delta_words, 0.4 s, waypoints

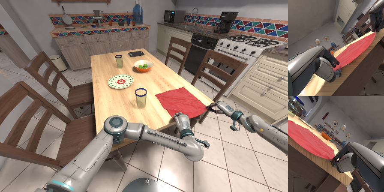R 458 529 432, -30 78 55, -36 -63 69, 0, tips 17 47 121, 21 60 122, 4 50 124, -13 49 120, -28 51 106. L 229 526 343, 2 77 64, -2 64 -76, 15, tips 15 -32 122, 21 -63 123, 4 -62 123, -13 -60 120, -28 -62 108. Camera 540, 0 69 73, 100 0 0

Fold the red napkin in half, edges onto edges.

R right 0t499510495i500496499m500494497r500500500l500499500 L down 4 near 3 tipaway 0 close 12t500493500i500504499m500508500r500509500l501506500
